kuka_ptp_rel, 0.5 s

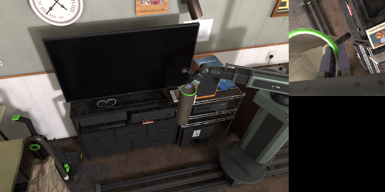R joints 51 70 67 8 -61 -16, 465 -471 1102, 41 -30 -86, -60 -80 0, 10. Torso joints 790. Base. Camera 1347 296 2133, -39 -59 -71, -83 55 0

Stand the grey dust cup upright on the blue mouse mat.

GRIP(0.0)
SET_base({forward -117.3, left 46.8, turn_left 0.00})
